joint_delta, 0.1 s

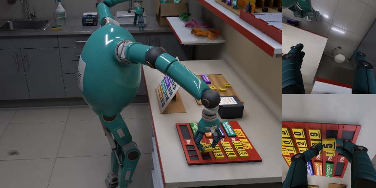R joints 77 112 -121 49 -30 70 -56, 184 -797 62, 9 7 -99, -98 17 -8, 32, tips 0 -24 145, 12 24 146, -12 25 146. L joints 154 113 -112 127 -59 107 136, 268 365 272, -1 0 -100, -3 100 0, 126, tips 0 75 145, 12 -74 147, -12 -74 147. Torso joints 473. Base. Camera -396 -1658 822, 28 84 -46, 95 -32 -1

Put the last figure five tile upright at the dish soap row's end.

R463473464460577487495485t500509498i500494499m500494499 L500500500500500501500500 B500500500
